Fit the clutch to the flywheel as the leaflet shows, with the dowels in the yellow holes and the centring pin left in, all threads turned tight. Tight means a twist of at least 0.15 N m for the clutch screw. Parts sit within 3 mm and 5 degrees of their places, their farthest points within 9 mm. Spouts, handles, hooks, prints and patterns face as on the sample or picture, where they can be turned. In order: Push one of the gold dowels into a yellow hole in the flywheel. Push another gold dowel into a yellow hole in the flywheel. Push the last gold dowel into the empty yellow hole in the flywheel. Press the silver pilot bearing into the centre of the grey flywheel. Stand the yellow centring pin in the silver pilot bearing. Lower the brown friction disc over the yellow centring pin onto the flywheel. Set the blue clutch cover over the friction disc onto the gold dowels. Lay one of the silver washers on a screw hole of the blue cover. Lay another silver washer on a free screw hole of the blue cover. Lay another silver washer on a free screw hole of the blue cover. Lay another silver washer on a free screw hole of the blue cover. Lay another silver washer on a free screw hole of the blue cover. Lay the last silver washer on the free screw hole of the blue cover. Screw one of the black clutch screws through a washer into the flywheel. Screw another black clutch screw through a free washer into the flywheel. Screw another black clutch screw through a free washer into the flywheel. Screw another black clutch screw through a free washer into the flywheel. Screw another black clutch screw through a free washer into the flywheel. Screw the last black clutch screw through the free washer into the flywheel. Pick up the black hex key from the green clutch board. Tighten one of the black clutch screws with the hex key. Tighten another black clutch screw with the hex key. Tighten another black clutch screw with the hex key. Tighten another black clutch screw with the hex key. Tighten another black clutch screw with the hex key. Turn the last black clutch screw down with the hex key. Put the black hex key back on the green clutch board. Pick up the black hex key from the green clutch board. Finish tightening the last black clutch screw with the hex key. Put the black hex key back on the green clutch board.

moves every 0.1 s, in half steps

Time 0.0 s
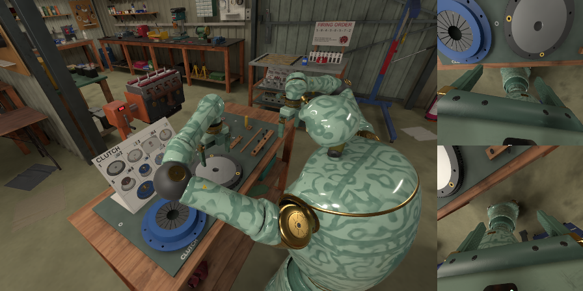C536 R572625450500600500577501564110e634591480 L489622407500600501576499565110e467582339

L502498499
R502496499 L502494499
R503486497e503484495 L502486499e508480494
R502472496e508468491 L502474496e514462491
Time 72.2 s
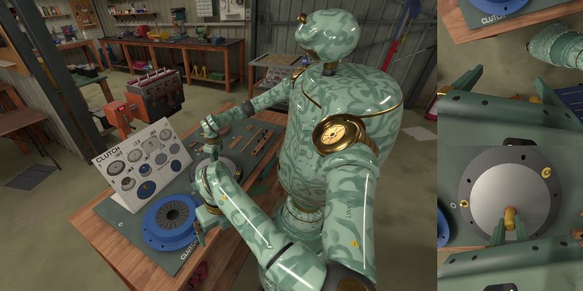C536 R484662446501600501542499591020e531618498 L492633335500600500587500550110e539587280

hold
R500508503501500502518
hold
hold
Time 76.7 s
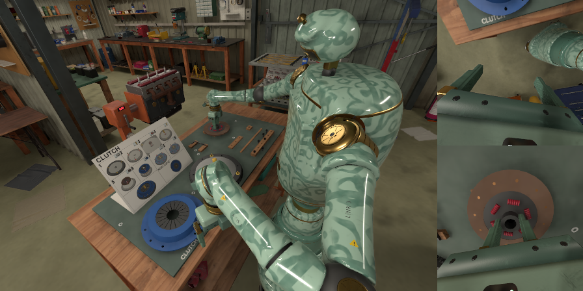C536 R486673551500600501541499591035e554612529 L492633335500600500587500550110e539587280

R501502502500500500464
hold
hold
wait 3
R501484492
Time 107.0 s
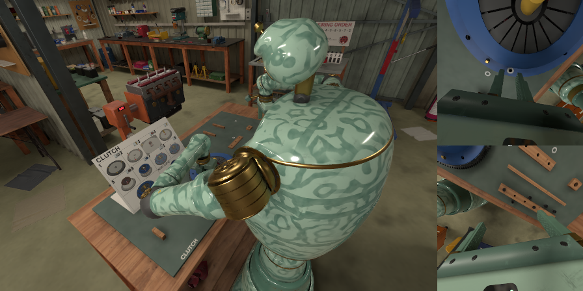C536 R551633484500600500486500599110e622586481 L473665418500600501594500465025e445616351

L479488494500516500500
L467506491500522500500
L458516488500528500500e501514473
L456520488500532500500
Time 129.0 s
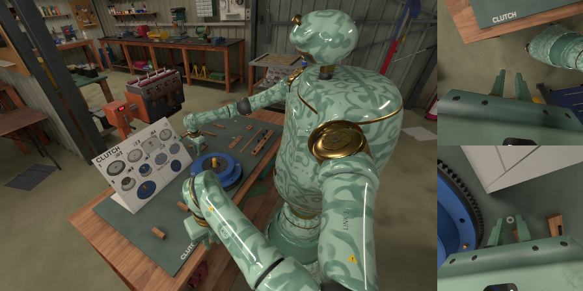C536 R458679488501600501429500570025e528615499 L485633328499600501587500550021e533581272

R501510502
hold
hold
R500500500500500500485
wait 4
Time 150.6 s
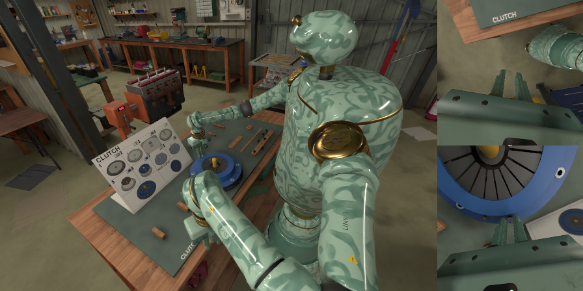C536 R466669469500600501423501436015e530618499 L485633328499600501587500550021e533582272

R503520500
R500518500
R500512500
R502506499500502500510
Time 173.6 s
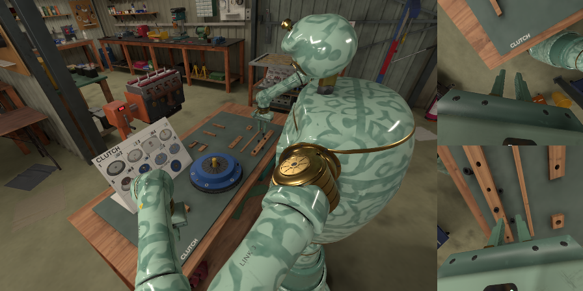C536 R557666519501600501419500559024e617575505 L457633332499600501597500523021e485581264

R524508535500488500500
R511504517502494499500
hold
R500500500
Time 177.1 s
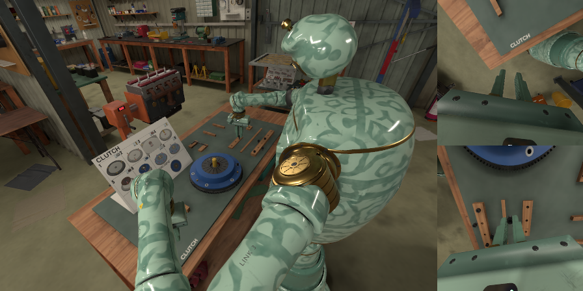C536 R519657493501600501408501540011e587609502 L457633332499600501597501523021e485582264

R415498436501488502500
R416504437500490500500e407528464
R425510443498490501500e418528459
R439518452500492503500
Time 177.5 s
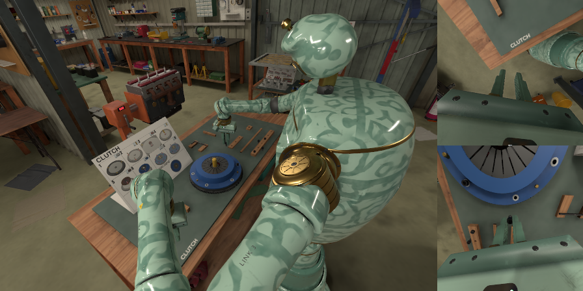C536 R498658478501600501405501531011e567615494 L457633332499600501597500523021e485581264

R463528471501494502500
R484532487
R497522497
R500506500
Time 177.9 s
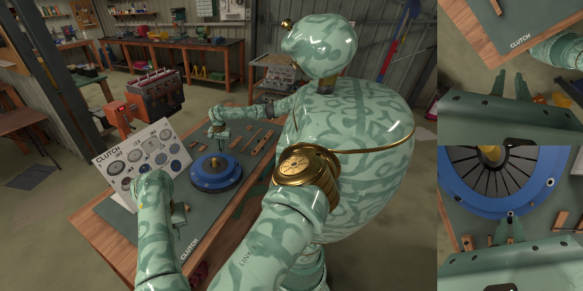C536 R493664474501600501404500529011e561619490 L457633332499600501597500523021e485581264

hold
hold
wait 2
R504500502
hold
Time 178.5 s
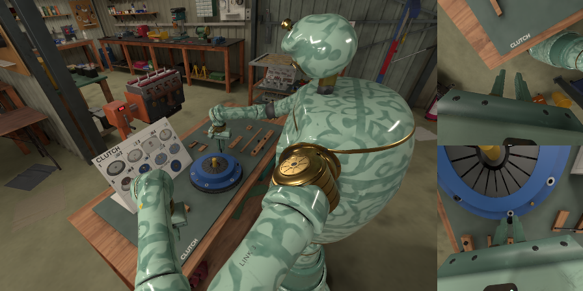C536 R493664474501600501404500529011e562619490 L457633332499600501597500523021e485581264

hold
hold
R500506500502500499500
R497512500503500497500
R499514498503500497500
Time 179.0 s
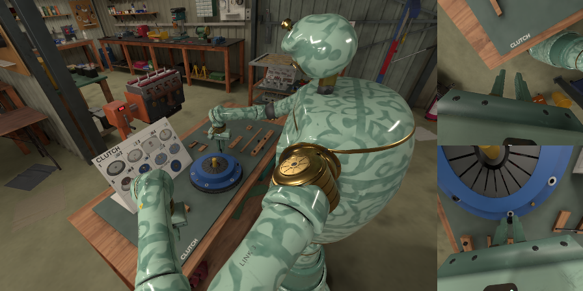C536 R493665474502600502404501529011e561619489 L457633332499600501597500523021e485581264

R500512500
R500508500
R500504500
R500506500
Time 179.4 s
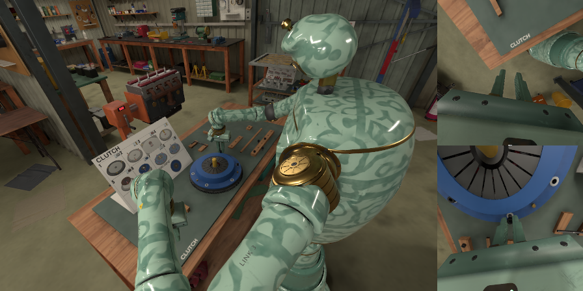C536 R493667474502600503404501529011e561620488 L457633332499600501597500523021e485581264

R502508499
R503508500
R501508502
R500508500
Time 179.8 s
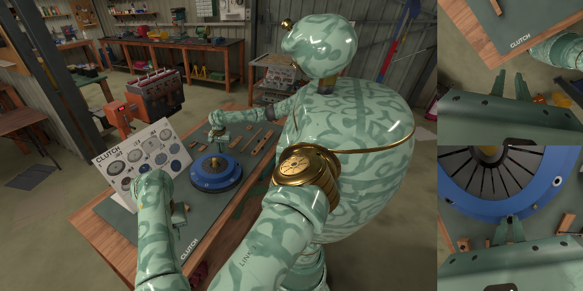C536 R493669474502600503404501529011e562621488 L457633332499600501597500523021e485581264

R500506500
R500502500
hold
hold
R500502500500500500510
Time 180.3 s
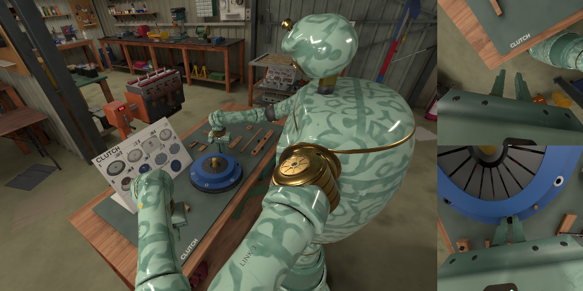C536 R493670474502600503404501529011e562621487 L457633332499600501597500523021e485581264

hold
R505500506498500501500
R517496517495500504500
R514496520
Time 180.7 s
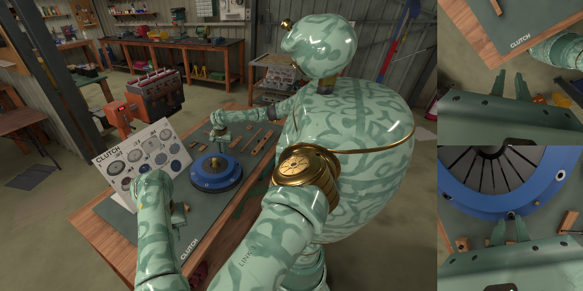C536 R495670477501600501404501529021e564621489 L457633332499600501597500523021e485581264

R497498515498500501493
R483500496
R476500471
R484498466
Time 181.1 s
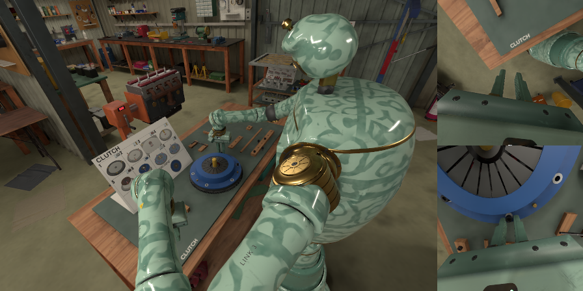C536 R493670474502600501404501528016e562621488 L457633332499600501597501523021e485581265

R496498477
R511498501e517506501
R522500526
R517500533
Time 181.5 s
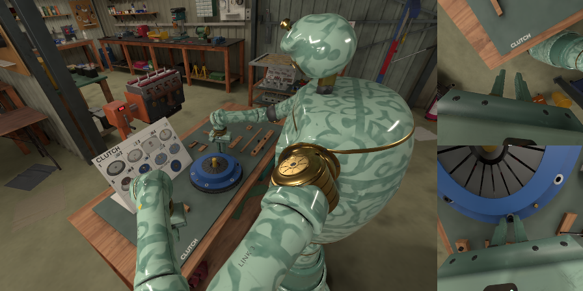C536 R494670476500600501404500529015e564622488 L456633332499600501597500523021e486581264

R502500521
R489500499
R478500474
R484500466
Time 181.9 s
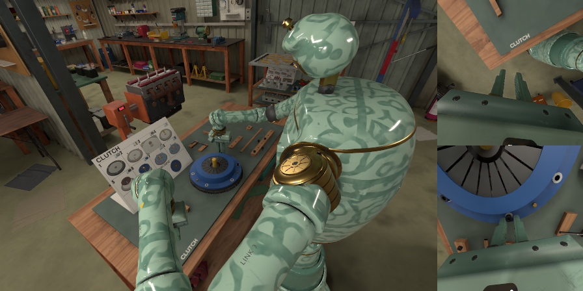C536 R493670476501600501404501529016e562621487 L457633332499600501597501522021e485581265

R498500476
R510498499
R522500526
R517500533
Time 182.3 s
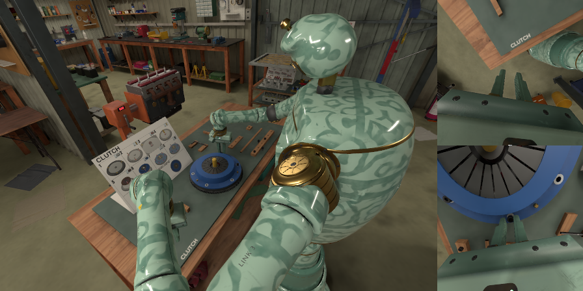C536 R494670475500600501404500529016e564622488 L456633332499600501597500523021e486581264

R502500521
R489500499
R478500474
R486500468
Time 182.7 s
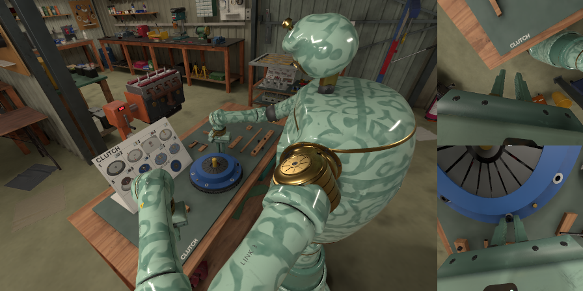C536 R493671474502600501404501528016e562621487 L457633332499600501597501523021e485581265

R498498476
R510498499
R522500526
R517500536e521502509
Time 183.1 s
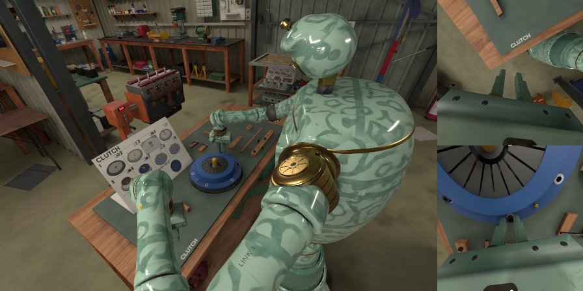C536 R494670476500600501404500529015e564621488 L456633332499600501597500523021e486581264

R502500521
R490500498
R477498472
R484500466
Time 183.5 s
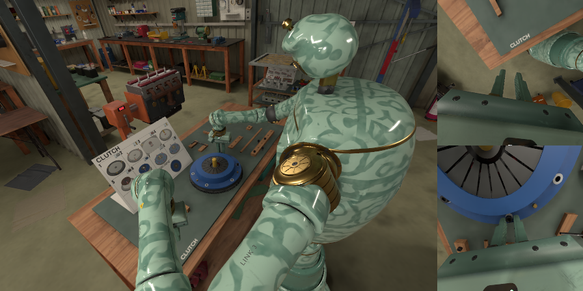C536 R493671475501600501404501529016e562622487 L457633332499600501597501523021e485581265

R498498479
R511498501
R522500526
R517500533
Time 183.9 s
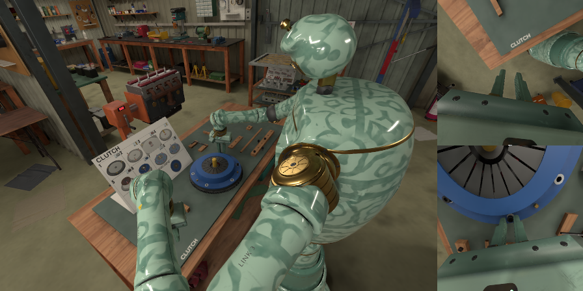C536 R494671476500600501404500529015e564622488 L456633332499600501597500523021e486581264

R502502521
R489502499
R478498474
R484498466
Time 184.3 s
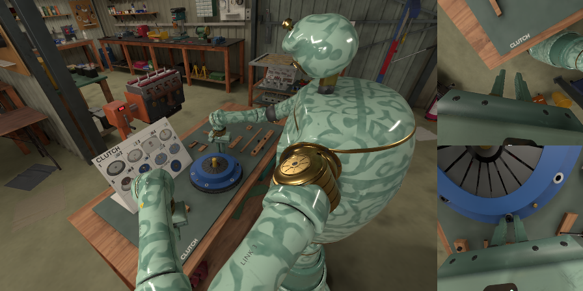C536 R493671474501600501404501528016e562622487 L457633332499600501597501522021e485581265

R498498476
R510498499
R522500526
R517500533
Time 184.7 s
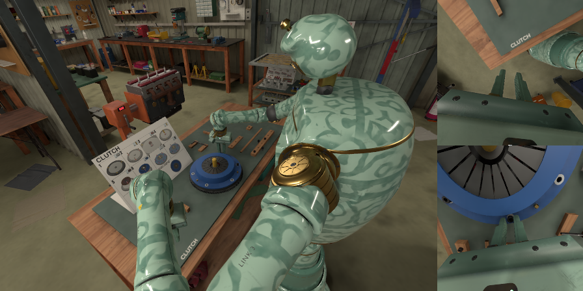C536 R494671476500600501404500529015e564622488 L456633332499600501597500523021e486581264

R504502523
R490502501
R478500474
R484500469e480510483
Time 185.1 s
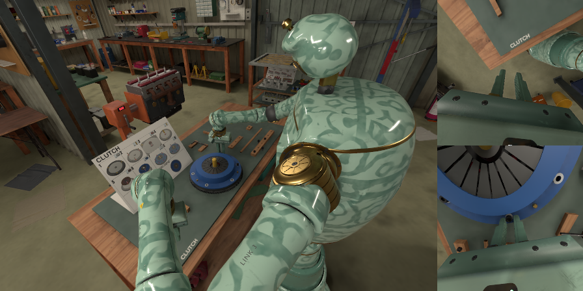C536 R493671474502600501404501528016e562621488 L457633332499600501597501523021e485581265

R496498477
R511498501
R522500526
R517500533
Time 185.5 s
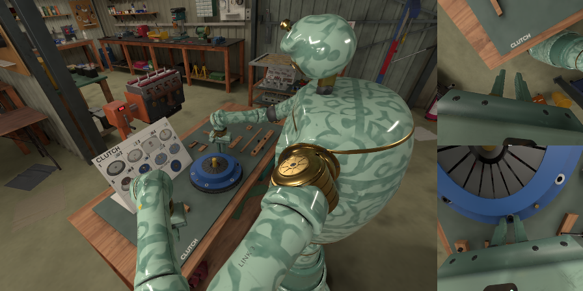C536 R494671476500600501404500529015e564622488 L456633332499600501597500523021e486582264

R502500521
R489500499
R478500474
R484500466
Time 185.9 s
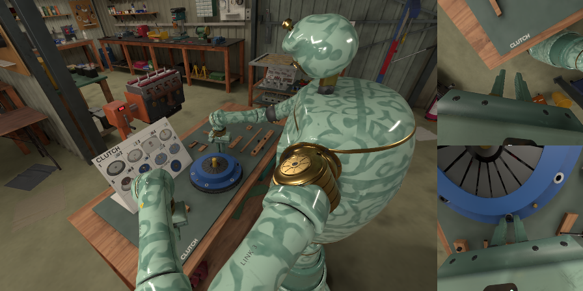C536 R493671474501600501404501528016e562622487 L457633332499600501597501522021e485582265

R498500476
R511500501
R522500526
R517500533
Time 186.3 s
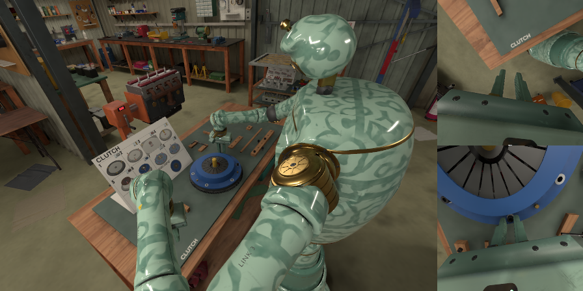C536 R494671476500600501404500528015e564622488 L456633332499600501597500523021e486582264

R502500521
R490500501
R478498474
R484500466
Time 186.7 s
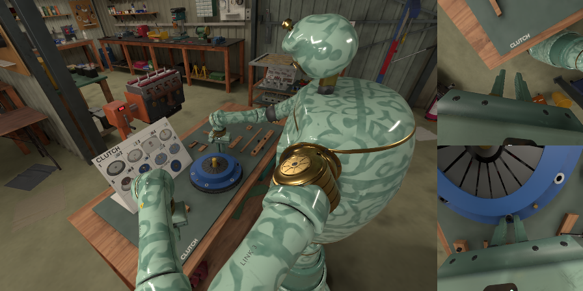C536 R493672475501600501404501529016e562622487 L457633332499600501597501523021e485582265

R496498477
R511498501e517506501
R522500526
R517500533
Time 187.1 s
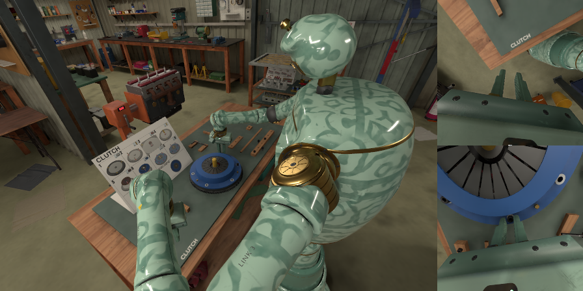C536 R494671476500600501404500529015e564623487 L456633332499600501597500523021e486581264

R504500523
R490500501
R481498474
R484500469
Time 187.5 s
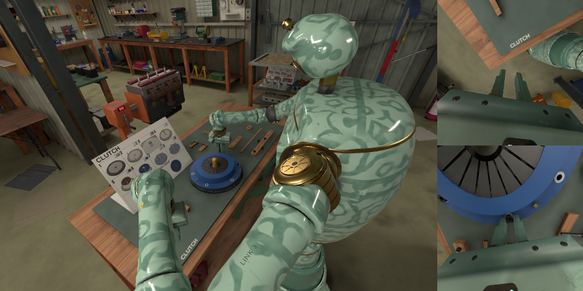C536 R493672475501600501404501528016e563622487 L457633332499600501597501522021e485581265

hold
R490498495
hold
R493498498
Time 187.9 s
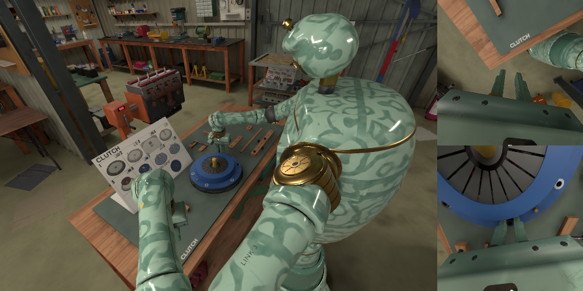C536 R492672473502600501404501529016e561622486 L457633332499600501597501523021e485581265

R496498498500500503506
R501498502
R505488503500500503505
R510472505
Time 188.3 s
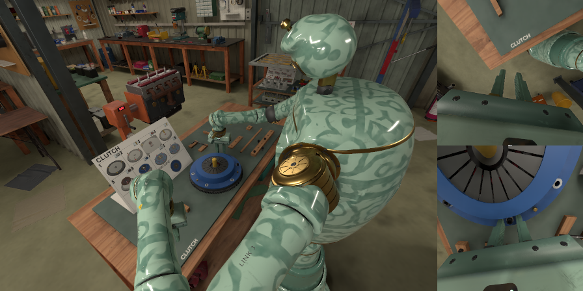C536 R493670474501600501404500529025e562622487 L456633332499600501597500523021e486581264

R519462510
R535464520500502500500
R555474532500504500500
R576482543499506498500
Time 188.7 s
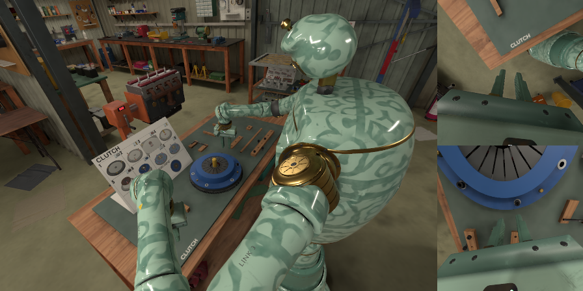C536 R502663479500600501405500531025e570618493 L456633332499600501597500523021e485581264

R585490548499506498500e585480533
R590496547499506498500e593478526
R588500549500506500500e594470525
R588504552500506500500e595460522
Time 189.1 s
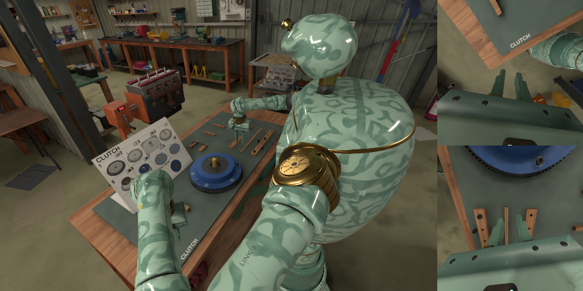C536 R522662490500600501406499535025e590612500 L457633332499600501597500523021e486581264

R588508549500506497500e589452516
R588512549500506497500e586444512
R584516547500506500500
R577516545500506500500
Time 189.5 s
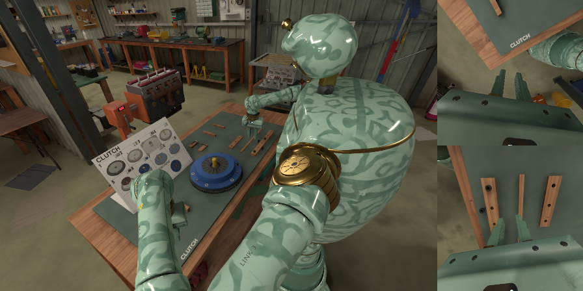C536 R541665500500600501408500539025e609600503 L457633332499600501597500523021e486581264

R563514538
R545512525500502500500
R527508514500502500500
R512502505
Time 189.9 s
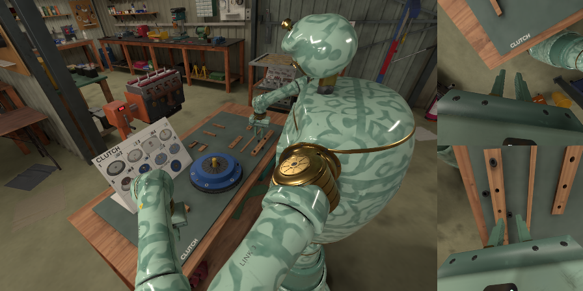C536 R549667505500600501408500540025e616587504 L457633332499600501597500523021e486581264

hold
hold
hold
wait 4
R500516500
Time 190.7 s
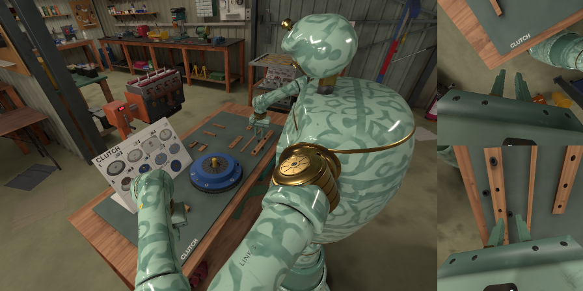C536 R549667505500600501409500540025e616586504 L457633332499600501597500523021e485581264

R500530500
R500532500
R502528499
R502518499
